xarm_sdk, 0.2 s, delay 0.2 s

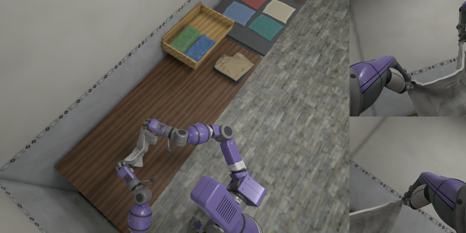R 687 -101 489, 70 13 -70, 69 14 71, 0, tips 15 44 124, 23 49 125, 7 47 125, -12 47 122. L 667 116 413, 71 -30 -64, -68 -9 -72, 0, tips 17 -39 125, 23 -51 126, 6 -49 126, -12 -47 122. Base. Camera 312 146 1583, 24 -33 -91, -79 -61 2
right.set_servo_cartesian([686.9, -100.7, 488.6, 134.5, 0.2, 101.0])
right.set_gripper_position(0)
right.move_thumb(14.8, 44.1, 123.5)
right.move_index(22.6, 48.8, 125.2)
right.move_middle(7.3, 47.4, 125.4)
right.move_ring(-12.3, 46.7, 121.8)
left.set_servo_cartesian([666.9, 115.8, 412.5, -131.3, -15.5, -99.5])
left.set_gripper_position(0)
left.move_thumb(17.3, -39.4, 125.0)
left.move_index(23.2, -51.3, 126.0)
left.move_middle(5.9, -49.2, 125.7)
left.move_ring(-12.4, -46.7, 121.7)
base.move(0.0, 0.0, 0.0)

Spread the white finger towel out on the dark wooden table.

right.set_servo_cartesian([695.0, -113.3, 491.3, 134.8, 0.2, 108.1])
right.set_gripper_position(4)
right.move_thumb(18.6, 71.9, 109.4)
right.move_index(18.2, 28.9, 115.5)
right.move_middle(5.2, 38.6, 120.4)
right.move_ring(-12.3, 47.4, 121.8)
left.set_servo_cartesian([686.8, 121.6, 450.3, -133.3, -5.7, -107.3])
left.move_thumb(19.0, -72.1, 108.6)
left.move_index(18.6, -30.4, 116.7)
left.move_middle(4.6, -40.1, 120.5)
left.move_ring(-12.4, -47.0, 121.6)
base.move(0.3, 0.0, 0.0)
